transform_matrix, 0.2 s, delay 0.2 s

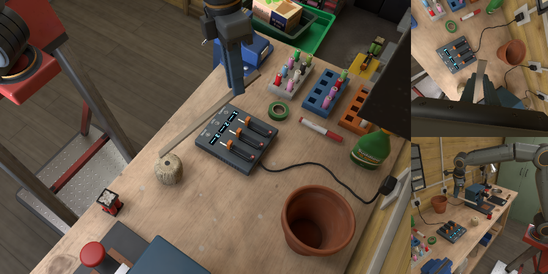R 643 165 321, 27 -10 -96, 76 -58 28, 20. Camera 869 -255 877, -31 43 -85, 82 57 -2
matrix: 0.589 0.761 0.272 0.643 0.805 -0.585 -0.104 0.165 0.080 0.281 -0.956 0.321; gripper: 0.020

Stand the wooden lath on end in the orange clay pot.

matrix: 0.702 0.573 0.424 0.724 0.640 -0.768 -0.021 0.146 0.313 0.286 -0.906 0.355; gripper: 0.000
